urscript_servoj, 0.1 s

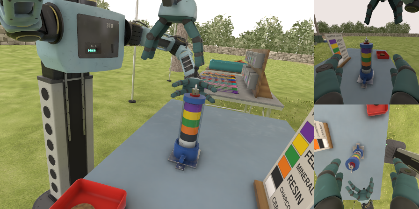R joints 109 28 -86 86 -74 104 49, 481 -98 286, 0 0 -100, -98 -20 0, 112, tips 19 -66 131, 19 66 131, -19 66 131, -19 -66 131. L joints 79 65 -109 111 -143 -31 -57, 483 78 164, 37 -93 0, -93 -37 0, 112, tips 19 66 131, 19 -66 131, -19 -66 131, -19 66 131. Torso joints 630. Base. Camera 699 -519 320, -48 81 -32, 84 53 9
servoj([1.9104, 0.4945, -1.4999, 1.5042, -1.2835, 1.8102, 0.8515]) # right
rq_move(0) # right
set_thumb([0.019, -0.066, 0.131]) # right
set_index([0.019, 0.066, 0.131]) # right
set_middle([-0.019, 0.066, 0.131]) # right
set_ring([-0.019, -0.066, 0.131]) # right
servoj([1.3736, 1.1378, -1.9064, 1.9372, -2.5038, -0.5384, -0.9970]) # left
rq_move(0) # left
set_thumb([0.019, 0.066, 0.131]) # left
set_index([0.019, -0.066, 0.131]) # left
set_middle([-0.019, -0.066, 0.131]) # left
set_ring([-0.019, 0.066, 0.131]) # left
set_torso([0.630])
set_base([0.000, 0.000, 0.0000])

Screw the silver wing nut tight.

servoj([1.9658, 0.5615, -1.5157, 1.5707, -1.2220, 1.8299, 0.8604]) # right
servoj([1.3747, 1.1374, -1.9064, 1.9369, -2.5037, -0.5373, -0.9954]) # left
set_thumb([0.019, 0.065, 0.131]) # left
set_base([0.000, 0.000, 0.0003])
